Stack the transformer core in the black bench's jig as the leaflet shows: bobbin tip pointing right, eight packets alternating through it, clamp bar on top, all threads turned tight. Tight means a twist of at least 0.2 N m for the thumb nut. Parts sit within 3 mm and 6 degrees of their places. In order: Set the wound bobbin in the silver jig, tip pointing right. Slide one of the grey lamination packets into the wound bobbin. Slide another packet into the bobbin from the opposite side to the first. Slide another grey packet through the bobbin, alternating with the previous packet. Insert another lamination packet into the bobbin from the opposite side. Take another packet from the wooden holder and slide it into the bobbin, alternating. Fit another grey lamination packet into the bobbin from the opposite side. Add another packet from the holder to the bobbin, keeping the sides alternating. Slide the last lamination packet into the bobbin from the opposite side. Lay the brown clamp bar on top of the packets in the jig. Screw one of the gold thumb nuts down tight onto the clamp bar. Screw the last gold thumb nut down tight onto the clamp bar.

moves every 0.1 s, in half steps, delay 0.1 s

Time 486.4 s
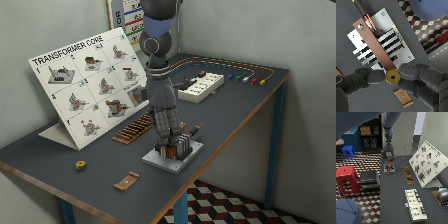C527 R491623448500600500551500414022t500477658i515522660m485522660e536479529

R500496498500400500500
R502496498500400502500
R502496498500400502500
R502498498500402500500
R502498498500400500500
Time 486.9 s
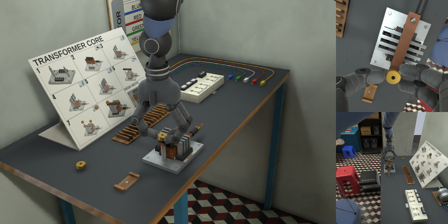C527 R490623448500600500598500479023t500476658i515522660m485522660e536475526

R503498496500400502500
R505496497500400502500
R504496499500400500500
R504496499500402500500
R504496499498402500500
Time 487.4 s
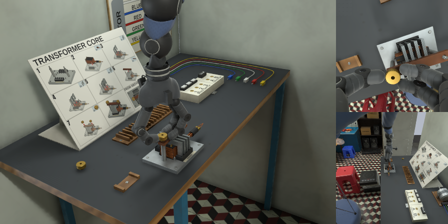C527 R490623448500600500576500565023t500476658i515522660m485522660e536470521

R505496497498402500500
R504498499500400502500
R504498499500400502500
R504496499500402500500
R506496499500400500500
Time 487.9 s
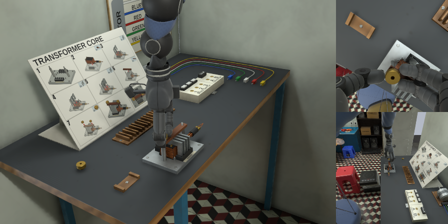C527 R491623448500600500496500600023t500476658i515522660m485522660e536465517

R504498499500402500500
R504498499500402500500
R504498499500410500500
R504496501500446500500
R504496501498480500500
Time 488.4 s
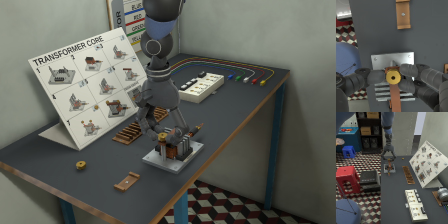C527 R491623448500600501417500555023t500476658i515522660m485522660e536460512

hold
R502498498
R500498498500502502500t500505500i500496500m500495500
R502496498500506502500
R502496498500512500500t500505500i500496500m500495500
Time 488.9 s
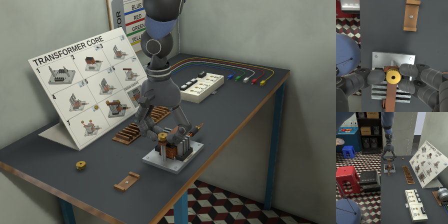C527 R491623448500600500415500553022t500477658i515521660m485521660e537460512

R502496498500526500500t500498500i500496500m500495500
R500498498502544500500t500499499i500500501m500499499
R500498498502570500500t500502498i500499499m500498498
R502498498500590500500t500506498i500498499m500497498
R502496500500598500500t500506497i500497498m500496498
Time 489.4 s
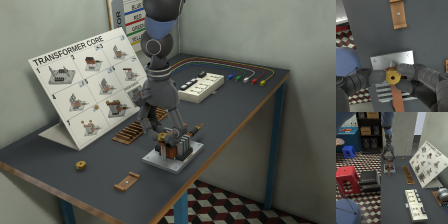C527 R491623447500600500444500583016t500479658i515517660m485517660e537463515

R502496500500600500500t500506497i500496498m500495498
R500496500500600500500
R500496500500600500500
R500496500500598500500t500506498i500497499
R500496500500600500500
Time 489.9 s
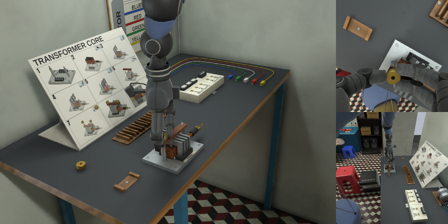C527 R491623447500600500522500598014t500480658i515516659m485516660e536467519

R502496502500600498500
R502496502500600498500
R502496502500598500500
R502496502502600500500
R502496502502600500500
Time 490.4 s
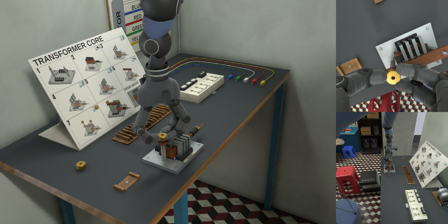C527 R490623448500600500591500542014t500480658i515516659m485517660e536472524

R502496500500600500500
R502496500500600500500
R502496502500600500500
R504496501500598500500
R504496501500600500500
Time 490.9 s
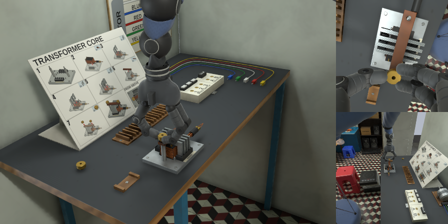C527 R490623448500600500589500454013t500481658i515516659m485517660e536477527

R504496501500598498500
R506496499500600498500
R506496499500600500500
R506496499500600500500
R506496499500600500500
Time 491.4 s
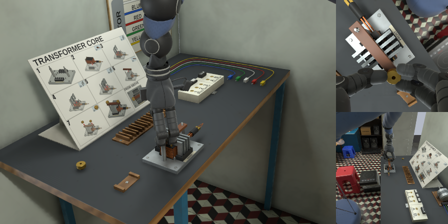C527 R491623449500600500518500402013t500481658i515517659m485517660e536482531

R504496499500598500500e498524514
R505496497500600500500
R505496497500600500500
R503496496500600500500
R503498496500600498500e497522510
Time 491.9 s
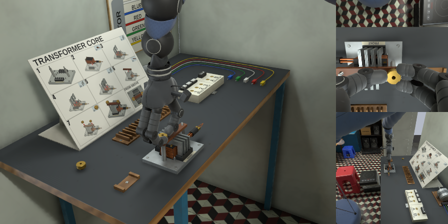C527 R491623448500600500434500425014t500481658i515517659m485517660e536486533

R503498496500600498500e495538518
R501496496500588500500
R500496498502552500500
hold
hold
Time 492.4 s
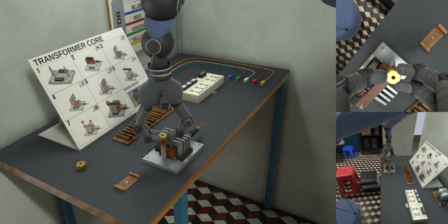C527 R492623448500600500400500492013t500481659i515516659m485517660e535490535

R502496500500494500500t500505497i500498499m500495498
R502496500498488500500t500502499i500499500m500498499
R502496500500474500500t500499500i500501500m500501500
R502496500500458502500t500498500i500502500m500502500
R502498498500432502500t500497500i500503500m500504500e503488496
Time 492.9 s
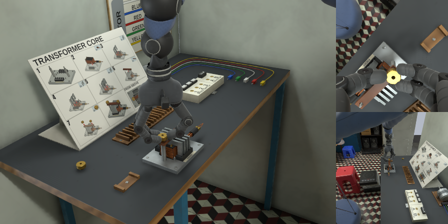C527 R491623448500600500402500480015t500480659i515517660m485517660e535490535

R504498501500412500500t500497500i500503500
R502496500500402500500m500503500
R502496500500400500500
R502496502500400500500
R502496500500400500500i500501500
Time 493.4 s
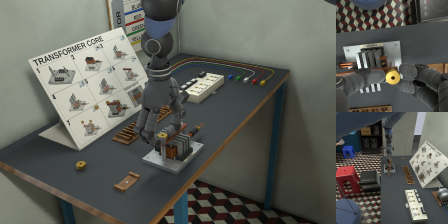C527 R491623448500600500440500420022t500477659i515521660m485521660e536486533

R500496498500402502500
R500496500500402502500
R500498500500400500500
R498496498500400500500
R498496498500402500500
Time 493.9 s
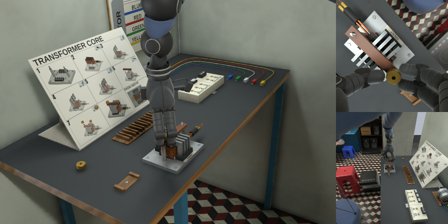C527 R491623448500600500527500404023t500476659i515521660m485522660e536481530

R500496498500400502500
R502498498500400502500
R502496498500400502500e499494494
R502496498500400500500
R502498498500400500500
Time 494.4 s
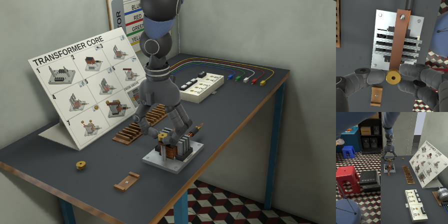C527 R490623448500600500596500470023t500476659i515522660m485522660e536476526

R503498496500402500500
R503496496500400502500
R502496498500400502500
R504498499500400500500
R505498497500402500500
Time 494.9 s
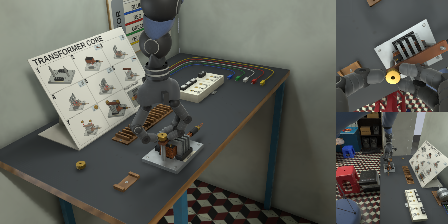C527 R490623448500600500582500557023t500476659i515522660m485522660e536471522

R504496499500400500500
R504496499498400500500
R505496497498402500500
R504498499500400502500
R504498499500402502500
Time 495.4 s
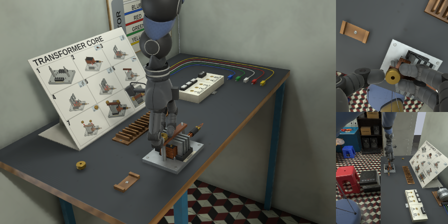C527 R491623448500600500505500600023t500476659i515522660m485522660e536466518

R504496499500400500500
R504496499500400500500
R504496499500400500500
R506498501498410500500
R504496501498444500500
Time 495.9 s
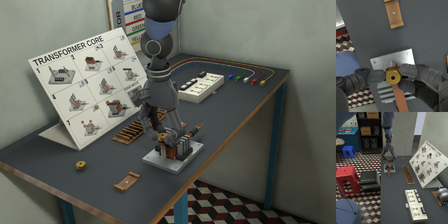C527 R491623447500600500431500572023t500476659i515522660m485522660e536462513

hold
hold
Rt500502500i500499500m500499500
R502498498500504500500t500506500i500495500m500495500
R502498498500510500500
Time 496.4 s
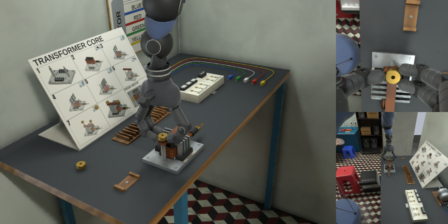C527 R491623448501600500415501553022t500477659i515521660m485521660e536461513

R502498498502526500500i500495500m500495500
R502496498502544502500t500498499i500499500m500495500
R500498498500568500500t500501498i500499499m500499499
R502498500500588500500t500504497i500497498m500498498
R502498498500598500500t500506497i500496498m500497497
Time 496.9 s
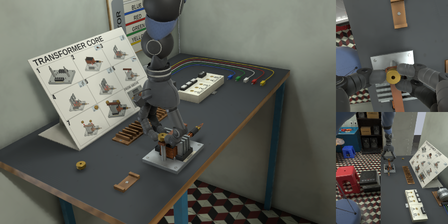C527 R491623448500600500443500582016t500479658i515517660m485517660e536464516

R500496498500598500500
R500496500500598500500t500506498i500496499m500496499
R500496500500598500500m500496499
R500496500500602500500
R500496502502600500500i500496498m500496498
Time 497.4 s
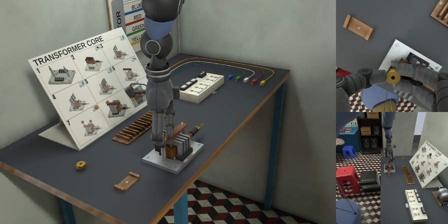C527 R491623447500600500520500598014t500480658i515516660m485516660e536468520

R500496502502600498500
R502496500500598500500
R502496502500598500500
R502496502500600500500
R502496502500600500500
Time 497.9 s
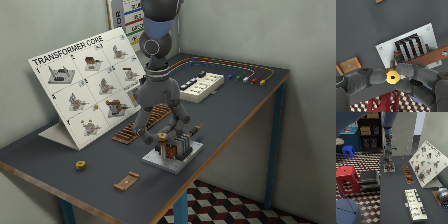C527 R490623448500600500593500536013t500481659i515516660m485516660e536474525

R502496502500600500500
R502496500500600500500
R502496500500600498500
R504496501500598498500
R504496501500598500500
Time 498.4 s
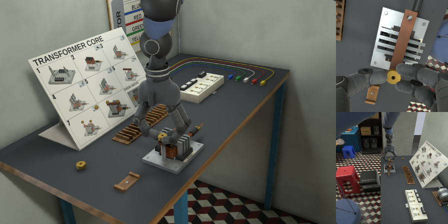C527 R490623448500600500590500456013t500481659i515516660m485517660e536478528

R504496501502600500500
R506496501500602500500
R506496499500600500500
R506496499500598500500
R506496499500598500500
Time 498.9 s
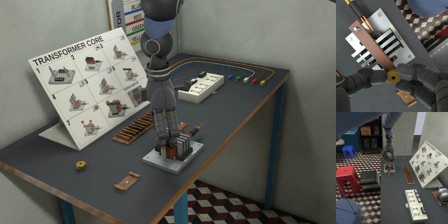C527 R491623448500600500511500401013t500481659i515516660m485517660e536482531

R506496499500600500500
R506496499500600500500
R505496497500600500500e498524512
R505496497500598500500
R505496497500600500500
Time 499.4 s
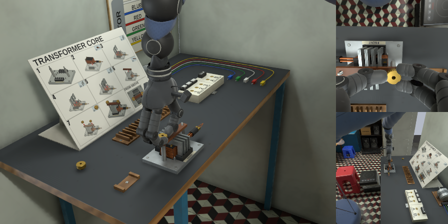C527 R491623448500600500435500424013t500481659i515516660m485517660e536486533

R503498496500600500500e496536516
R503498496500590500500
R502498498500554500500
R502496498500520500500
hold
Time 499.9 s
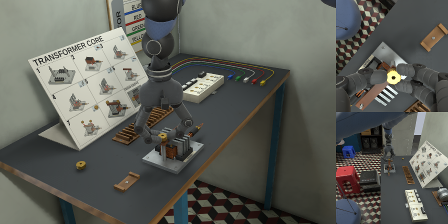C527 R492623448500600500400500492013t500481658i515516660m485517660e535491535

hold
R502496498500494500500t500503499i500497499m500496499
R502496498500488500500t500501500i500499500m500499500
R502496498500474500500t500499500i500501500m500501500
R502498498500458500500t500498500i500502500m500503500
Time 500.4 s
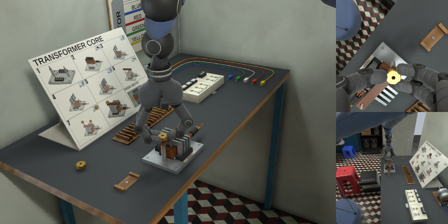C527 R491623448500600500401500487014t500480659i515517660m485517660e535490535

R502498500500434500500t500497499i500503499m500504499e501488494
R502496500500412500500t500497500i500503500m500503500
R502494500500402502500t500498500m500502500
R502496500500400502500t500499500
R502496502500400500500i500501500m500501500
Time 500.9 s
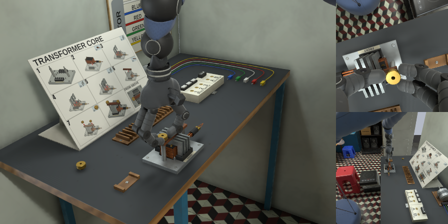C527 R491623448500600500426500432021t500477659i515520660m485521660e535487533

R502498502500402500500i500501500
R500498500500402500500i500501500
R500496498500400502500
R500496498500400502500
R500496498500400500500
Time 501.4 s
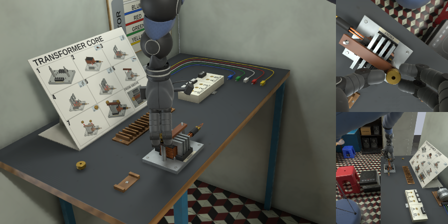C527 R491623448500600500518500402023t500477658i515521660m485521660e536482531

R500496498500400500500
R500496498500400500500
R500498498500400502500
R500496498500400502500
R502496498500402502500
